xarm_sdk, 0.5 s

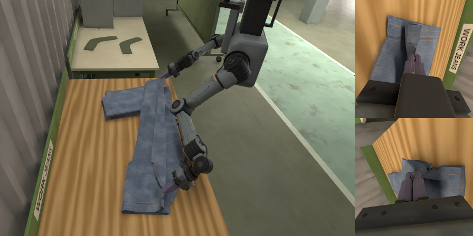R 475 -178 894, 73 22 -64, -62 -19 -76, 7. L 255 720 866, 66 32 -68, 69 9 71, 3. Base. Camera 205 1342 1810, 6 -77 -64, -98 -17 12
right.set_servo_cartesian([475.4, -177.8, 893.7, -130.1, 0.0, -73.2])
right.set_gripper_position(61)
left.set_servo_cartesian([255.4, 719.8, 866.4, 133.6, -9.3, 107.2])
left.set_gripper_position(25)
base.move(0.0, 0.0, 0.0)

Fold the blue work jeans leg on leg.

right.set_servo_cartesian([453.5, -183.0, 857.8, -131.1, -0.1, -73.1])
right.set_gripper_position(44)
left.set_servo_cartesian([243.6, 718.2, 841.8, 132.2, -8.3, 107.3])
left.set_gripper_position(40)
